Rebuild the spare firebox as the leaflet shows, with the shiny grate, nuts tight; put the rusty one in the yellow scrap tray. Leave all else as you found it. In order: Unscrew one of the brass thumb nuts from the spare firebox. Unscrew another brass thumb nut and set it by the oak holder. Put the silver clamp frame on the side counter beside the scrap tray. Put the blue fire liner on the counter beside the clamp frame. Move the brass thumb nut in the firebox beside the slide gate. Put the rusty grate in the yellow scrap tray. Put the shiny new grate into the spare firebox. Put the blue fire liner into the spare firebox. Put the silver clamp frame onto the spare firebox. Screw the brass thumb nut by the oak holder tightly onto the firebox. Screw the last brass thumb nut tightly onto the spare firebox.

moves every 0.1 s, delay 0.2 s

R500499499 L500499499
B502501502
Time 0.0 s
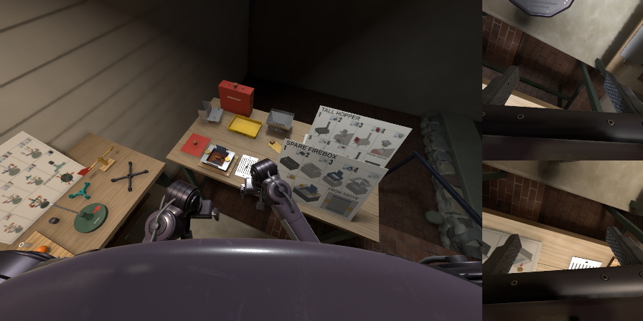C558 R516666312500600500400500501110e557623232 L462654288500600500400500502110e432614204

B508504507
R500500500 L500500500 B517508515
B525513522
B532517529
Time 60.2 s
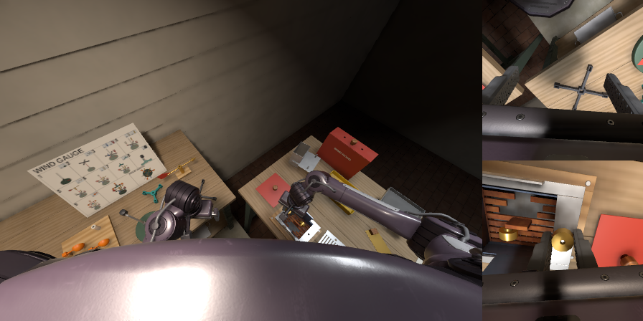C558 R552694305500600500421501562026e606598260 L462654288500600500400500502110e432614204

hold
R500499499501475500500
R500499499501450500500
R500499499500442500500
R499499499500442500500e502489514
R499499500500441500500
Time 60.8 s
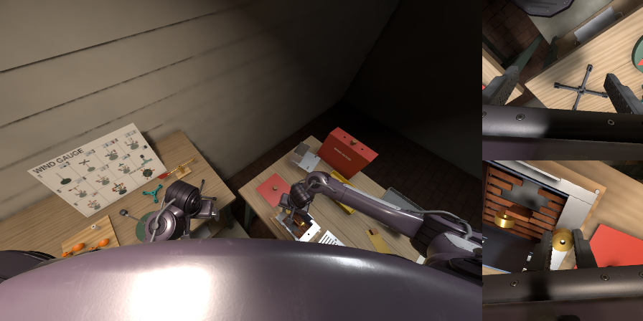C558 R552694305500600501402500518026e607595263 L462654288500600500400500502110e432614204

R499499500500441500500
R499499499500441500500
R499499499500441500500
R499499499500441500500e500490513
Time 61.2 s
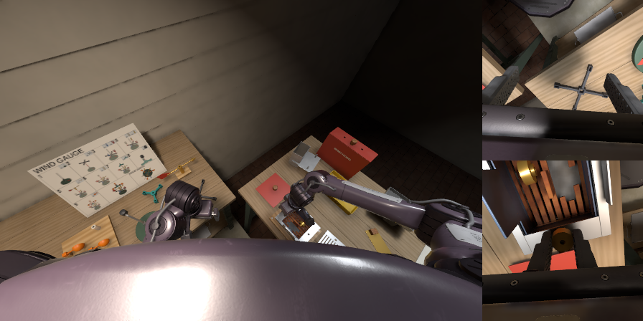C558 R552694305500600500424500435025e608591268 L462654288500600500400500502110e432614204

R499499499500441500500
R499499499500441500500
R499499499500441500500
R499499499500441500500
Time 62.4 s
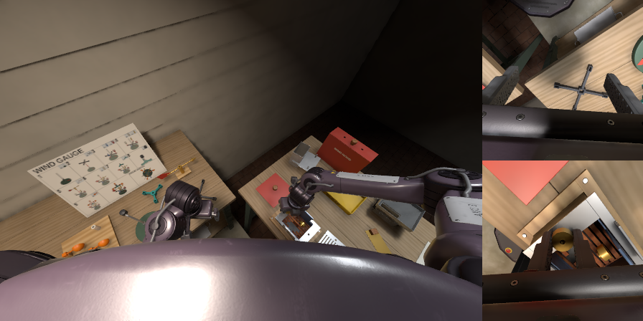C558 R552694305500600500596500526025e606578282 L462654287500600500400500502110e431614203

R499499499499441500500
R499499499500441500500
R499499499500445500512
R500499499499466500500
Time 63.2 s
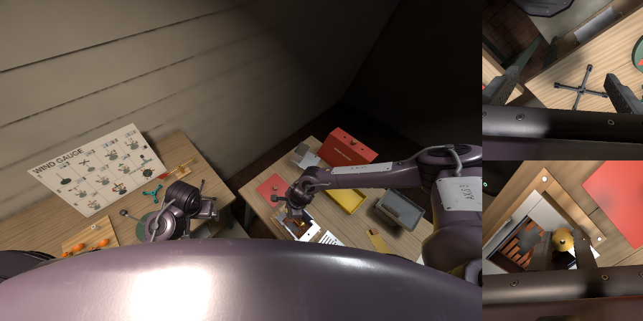C558 R552694305500600500498500600037e602571289 L462654287500600500400500502110e432614203

R499500499500504500500
R499500499500525500500e502503497
R500499499500548500500
R500499499500557500500
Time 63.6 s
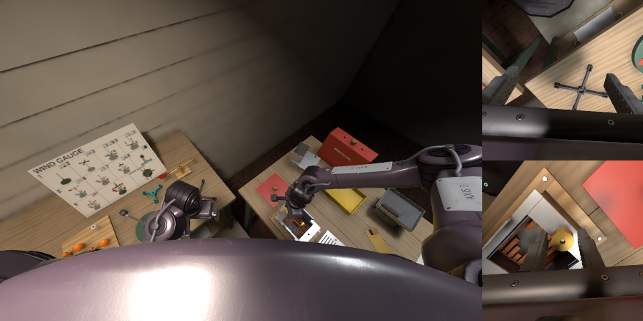C558 R552694305500600499506501600037e603572289 L462654287500600500400500502110e432614203

R499499499500559499500
R500499499500559499500
R499500499501559500500
R499500499501559500500
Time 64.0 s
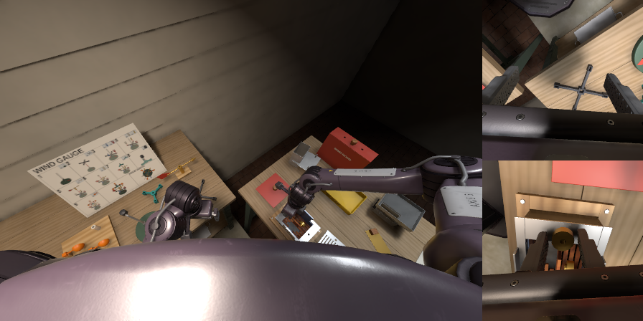C558 R552694305500600499579501561037e606577283 L462654287500600500400500502110e431614203

R499499499500559500500e502509491
R500499500500559499500
R500500500500559499500
R499500499500559500500
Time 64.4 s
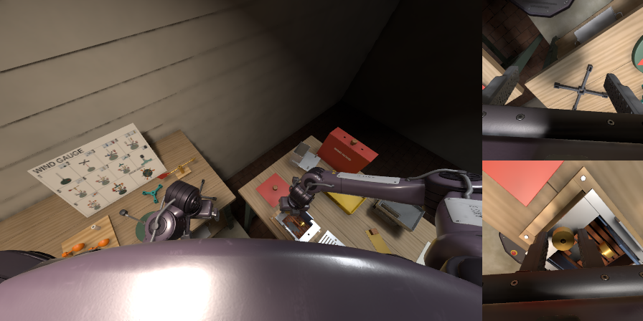C558 R552694305499600500597501476037e607581278 L462654288500600500400500502110e432614203

R499499499500559500500
R499499499500559500500e501508492
R500500499500559500500
R499499499500558500500
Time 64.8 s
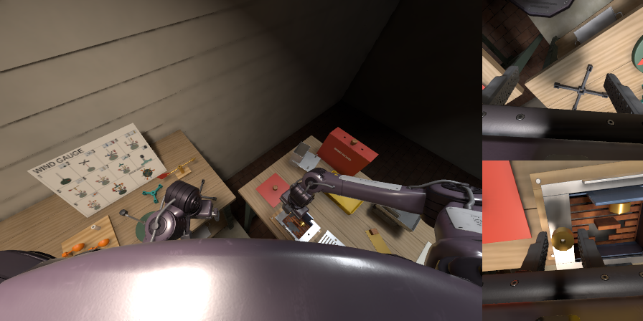C558 R552694305499600500541500409037e608586273 L462654288500600500400500502110e432614203

R500499499500559499500
R500500499500559499500
R499500499500559500500
R499499499500559500500e498507492
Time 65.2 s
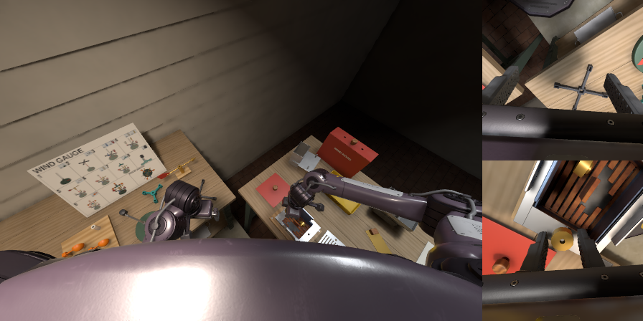C558 R552694305500600500454500411037e608590268 L462654288500600500400500502110e432614203

R499499499500559500500
R499499500500559500500
R499500499500558500500
R499500499500559500500
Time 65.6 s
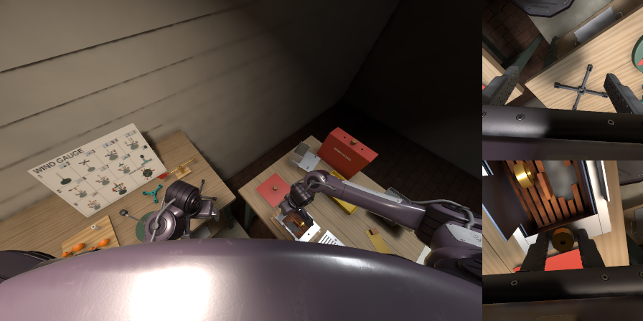C558 R552694305500600500402500480037e607594264 L462654288500600500400500502110e432614203

R500499499500555499479e496509492
R500499499500534499500
hold
hold
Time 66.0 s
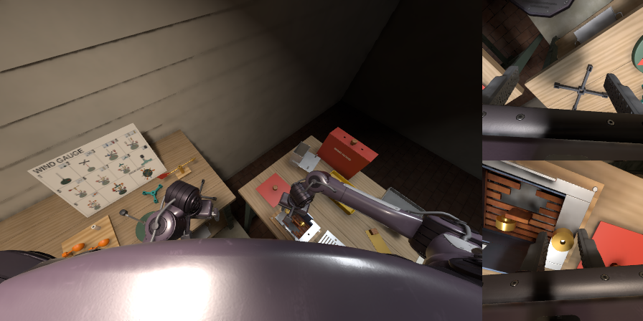C558 R552694305501600500419501558037e606598260 L462654288500600500400500502110e432614204

R499500499500500500500
hold
R499499499500496500500
R499499499500475500500
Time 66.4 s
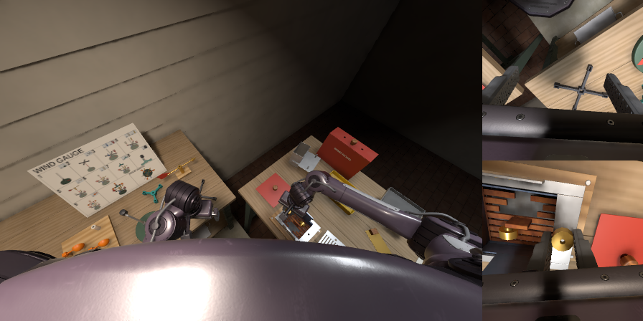C558 R552694305501600500421501562026e606598260 L462654288500600500400500502110e432614204

R499499499500453500500
R499499499500443501500
R499499499500441501500e504488513
R499499499500441500500
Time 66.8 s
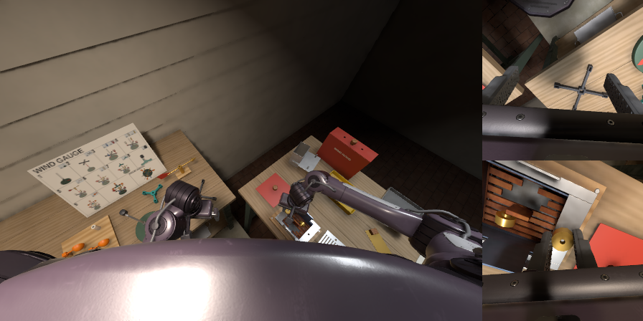C558 R552694305501600500402501519026e607595263 L462654288500600500400500502110e432614204

R499499499500441500500
R499499499500441500500
R499499499500441500500
R499499499500441500500e501489512
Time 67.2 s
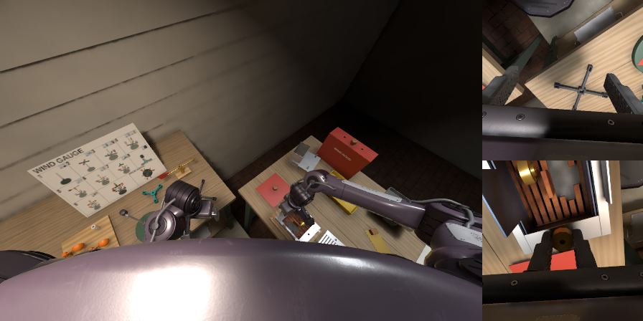C558 R552694305500600500424500435025e608590268 L462654288500600500400500502110e432614203

R499499499500441500500
R499499499500441500500
R499499499500441501500
R499499499500441501500
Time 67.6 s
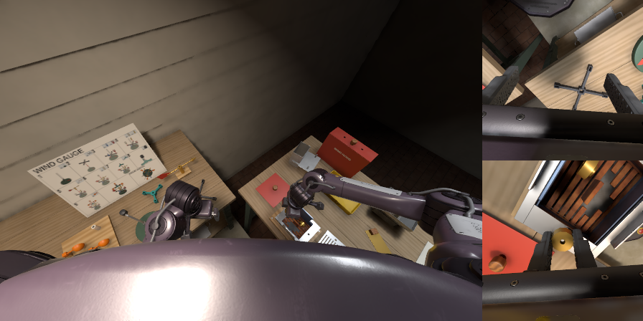C558 R552694305500600500504500400025e608586273 L462654288500600500400500502110e431614203

R499499499500441500500e498489513
R499499499500441500500
R499499499500441501500
R499499499500441501500
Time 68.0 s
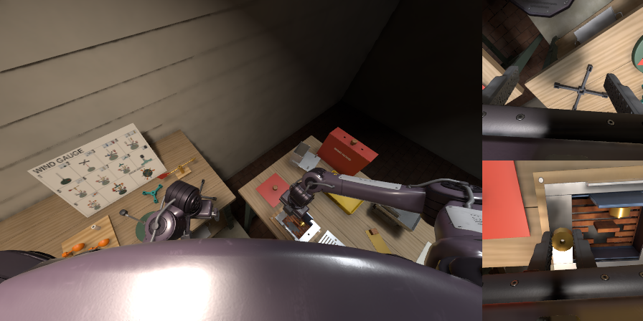C558 R552694305500600500581500441025e607582277 L462654288500600500400500502110e431614203

R499499499500441500500
R500499499500441500500e494490514
R499499499500441500500
R499499499500441500500
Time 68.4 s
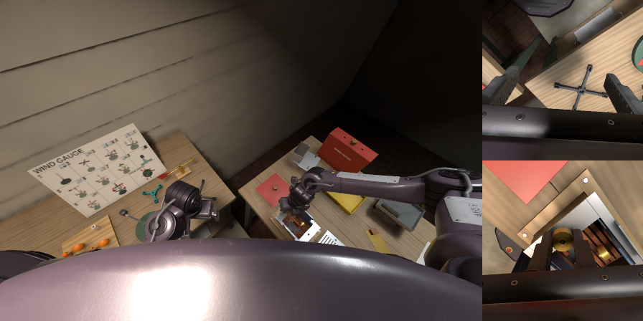C558 R552694305500600500596500527025e606578282 L462654287500600500400500502110e431614203

R500499499500441500500
R500499499500441500500e492486515
R499499499500445500500
R499497499500466500500
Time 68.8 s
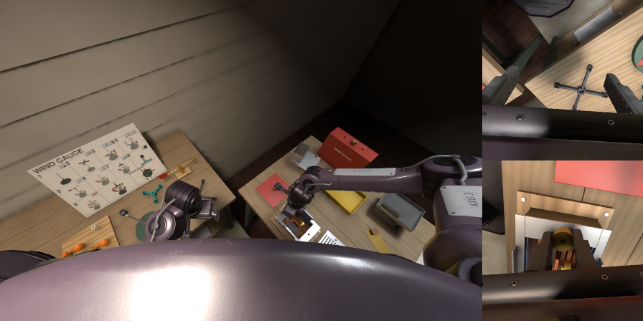C558 R552694305500600499539500592025e603572288 L462654287500600500400500502110e432614203

R500496499
R500497499
R500498499500500500500
hold
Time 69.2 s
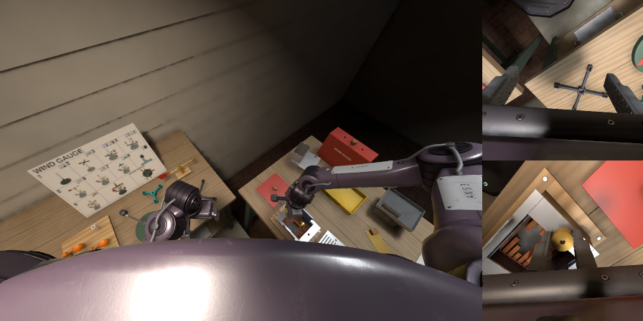C558 R552693305501600500499500600025e603570290 L462654287500600500400500502110e432614203

hold
R499494499500502500500
R500487500500503500500
R503482502500505500500
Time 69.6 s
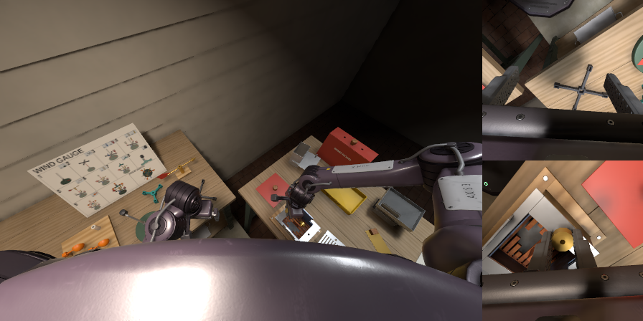C558 R552692305500600499499501600025e603570290 L462654287500600500400500502110e432614203

R507481506500506500500
R517487514500508500500
R527495524500510500500
R534503530500512500500
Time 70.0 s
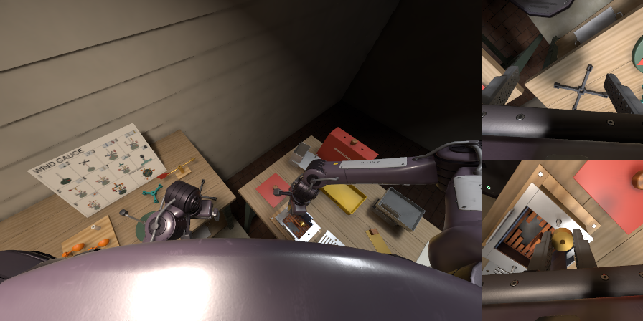C558 R556685309500600500509500600025e607565287 L462654288500600500400500502110e432614203

R536511531500513500500
R531521526500512500500
R523529520501511499500
R514534513501511499500
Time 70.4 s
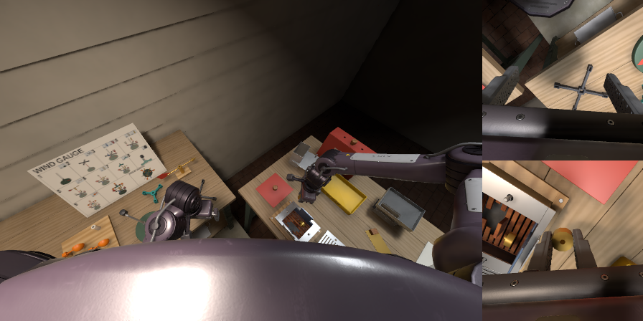C558 R571690321500600499527501596025e607567286 L462654287500600500400500502110e431614203

R507535507501510500500
R503528502501507500500
R500518500501504500500
R499510499
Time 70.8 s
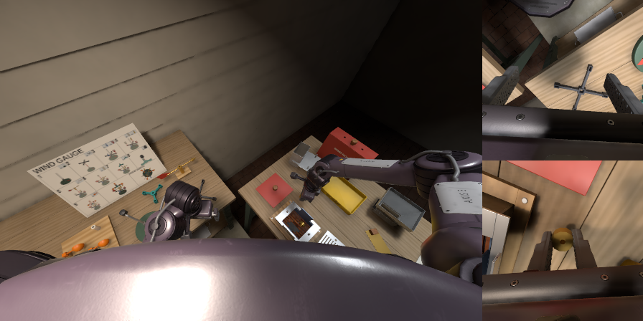C558 R575705325500600499541501591025e601576288 L462654287500600500400500502110e431614203

R499506499500501500517
hold
R499500499
hold
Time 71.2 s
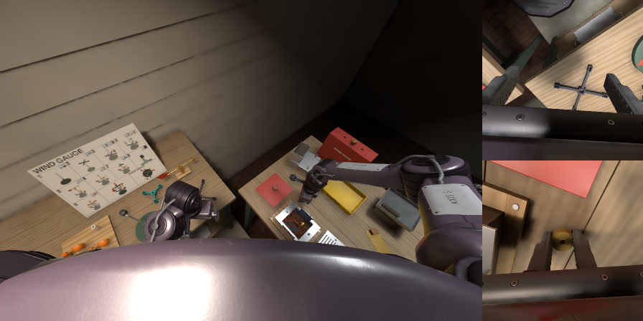C558 R575709326500600499543501590025e599579288 L462654287500600500400500502110e431614203

hold
hold
hold
hold
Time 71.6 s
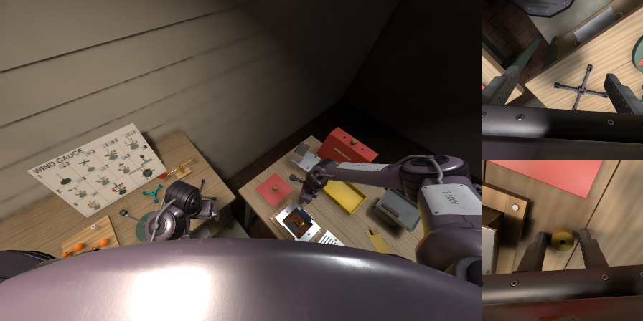C558 R575709325500600499543501590042e599579288 L462654287500600500400500502110e431614203

R499493499
R499486499500500500482
R499475499500502500500
R499465497500504500500
R495457492500507500500
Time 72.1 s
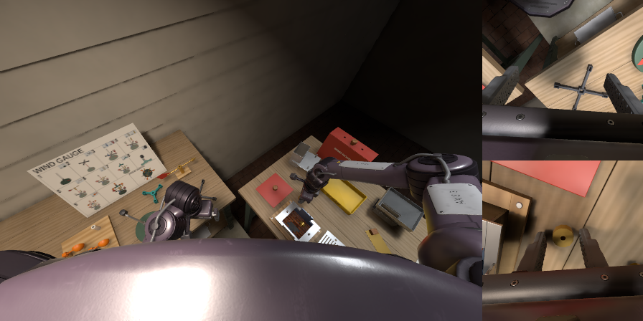C558 R575703325500600499544501590042e603575287 L462654287500600500400500502110e431614203

R490454484500510499500
R483460473500511499500e518480487
R478471463500511500500e514487487
R474484456499511500500
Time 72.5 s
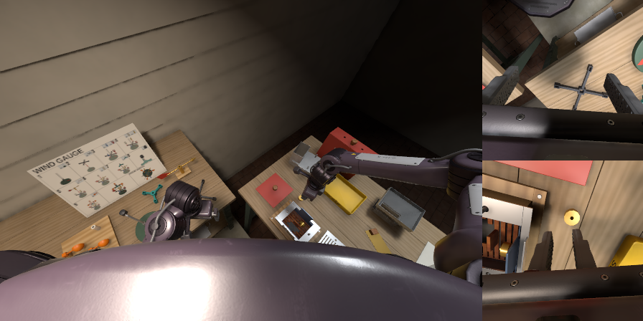C558 R571685319500600500555500583024e612565281 L462654287500600500400500502110e431614203

R471494453499511500500
R471501452500511500500
R472505454500511500500
R475506459499510500500
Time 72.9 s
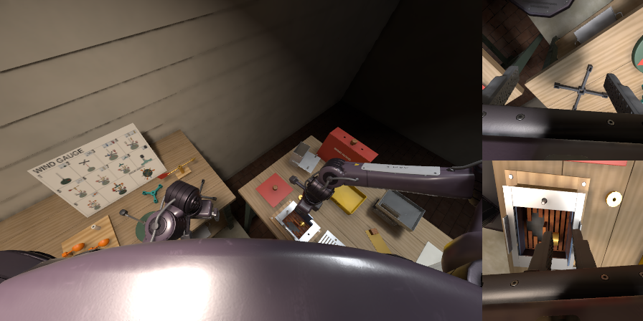C558 R560681299500600500568500573024e615566277 L462654288500600500400500502110e432614203

R479504466500508500500
R485503475500505500500
R491502484500503500500
R496500493
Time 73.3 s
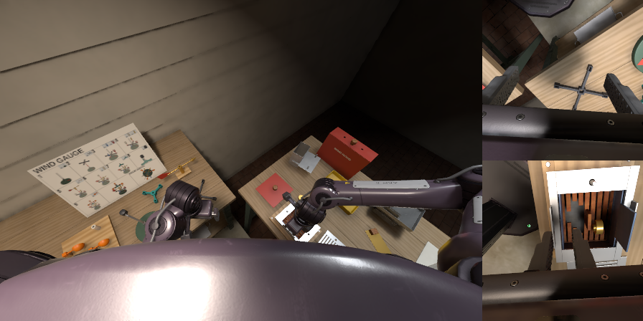C558 R551683285500600500577500564024e613571277 L462654288500600500400500502110e432614204

hold
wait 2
R499500499
R499502499
R499506499
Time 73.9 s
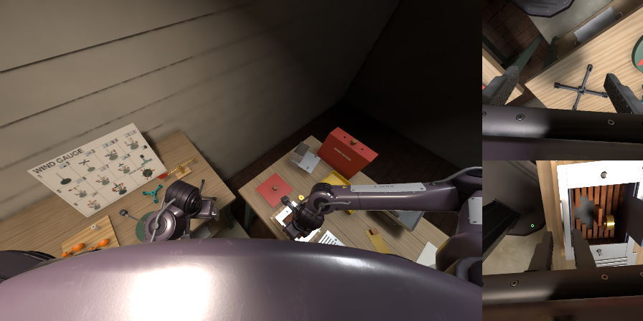C558 R550683283500600500578500563024e613572277 L462654288500600500400500502110e432614204

R500513500
R500520500e494507505
R499521499
R499517499
